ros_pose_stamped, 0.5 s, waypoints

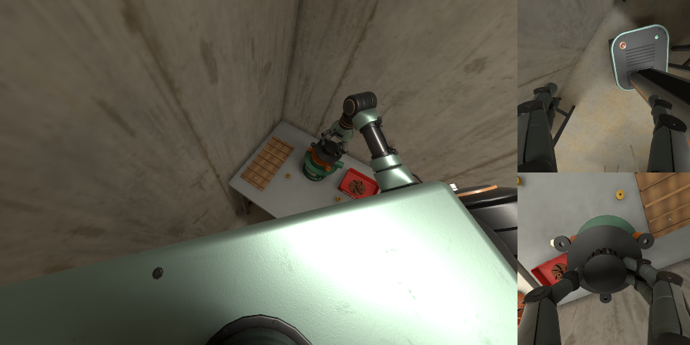R 453 -420 236, -1 1 -100, 94 33 -1, 49, tips 0 -33 145, 12 34 146, -12 33 146. L 71 275 53, 0 0 -100, -27 -96 0, 126, tips 0 75 146, 12 -74 147, -12 -74 147. Base. Camera 113 -15 867, 42 -10 -90, -23 -97 0
right_pose: {position: {x: 0.4534, y: -0.4195, z: 0.2364}, orientation: {x: -0.579, y: -0.815, z: 0.000, w: 0.005}}
right_gripper: {position: 0.0492}
right_thumb: {thumb_x: 0.0000, thumb_y: -0.0326, thumb_z: 0.1446}
right_index: {index_x: 0.0115, index_y: 0.0339, index_z: 0.1463}
right_middle: {middle_x: -0.0115, middle_y: 0.0334, middle_z: 0.1463}
left_pose: {position: {x: 0.0706, y: 0.2747, z: 0.0535}, orientation: {x: -0.991, y: 0.136, z: 0.001, w: 0.001}}
left_gripper: {position: 0.1261}
left_thumb: {thumb_x: 0.0000, thumb_y: 0.0750, thumb_z: 0.1455}
left_index: {index_x: 0.0115, index_y: -0.0736, index_z: 0.1467}
left_middle: {middle_x: -0.0115, middle_y: -0.0739, middle_z: 0.1468}
base: {forward: 0.0000, left: 0.0000, turn_left: 0.000}

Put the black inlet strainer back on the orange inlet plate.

right_pose: {position: {x: 0.4605, y: -0.4237, z: 0.2244}, orientation: {x: -0.577, y: -0.816, z: 0.002, w: 0.000}}
right_gripper: {position: 0.0345}
right_thumb: {thumb_x: 0.0000, thumb_y: 0.0064, thumb_z: 0.1276}
right_index: {index_x: 0.0115, index_y: -0.0011, index_z: 0.1343}
right_middle: {middle_x: -0.0115, middle_y: -0.0015, middle_z: 0.1343}
left_pose: {position: {x: 0.0698, y: 0.2747, z: 0.0535}, orientation: {x: -0.991, y: 0.136, z: 0.000, w: 0.001}}
left_thumb: {thumb_x: 0.0000, thumb_y: 0.0752, thumb_z: 0.1454}
left_index: {index_x: 0.0115, index_y: -0.0741, index_z: 0.1465}
left_middle: {middle_x: -0.0115, middle_y: -0.0740, middle_z: 0.1467}
base: {forward: -0.0001, left: -0.0001, turn_left: 0.000}
